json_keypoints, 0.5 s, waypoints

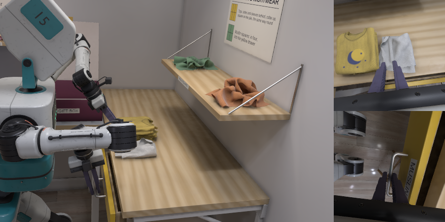R 293 -54 711, 24 -1 -97, 97 0 24, 15. L 395 127 913, 57 0 -82, 0 -100 0, 20. Base. Camera 218 -1171 1504, 27 89 -36, 96 -26 9
{"right": {"points": [264.4, -53.1, 827.0, 276.5, -53.7, 706.4, 310.0, -53.7, 714.7]}, "left": {"points": [326.1, 127.3, 1011.8, 394.7, 107.5, 913.3, 394.9, 147.3, 913.5]}, "base": [0.0, 0.0, 0.000]}

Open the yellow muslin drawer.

{"right": {"points": [255.0, -53.1, 828.2, 262.2, -53.8, 707.2, 295.9, -53.8, 714.1]}, "left": {"points": [326.2, 127.2, 1011.9, 394.7, 107.5, 913.3, 394.9, 147.2, 913.5]}, "base": [-0.1, 0.0, 0.000]}
